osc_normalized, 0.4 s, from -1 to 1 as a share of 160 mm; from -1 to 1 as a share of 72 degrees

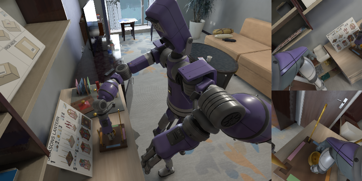R 473 86 63, -9 -19 -98, -3 98 -19, 42, tips 15 19 124, 24 76 125, 6 76 125, -10 43 56. L 300 500 463, 0 0 -100, -100 0 0, 96, tips 15 12 123, 21 -106 124, 4 -106 125, -13 -107 122. Base. Camera 414 689 893, -15 -76 -63, -97 23 -4

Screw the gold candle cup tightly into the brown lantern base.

[0.001, 0.005, -0.042, 0.000, 0.000, 0.000, 0.44, 0.000, 0.000, 0.000, 0.000, 0.000, 0.000, 0.000, 0.000, 0.000, 0.000, 0.000, 0.000, 0.000, 0.000, 0.000, 0.000, 0.000, 0.000, -1.00, 0.000, 0.000, 0.000, 0.000, 0.000, 0.000, 0.000, 0.000, 0.000, 0.000, 0.000, 0.000, 0.000, 0.000, 0.000]
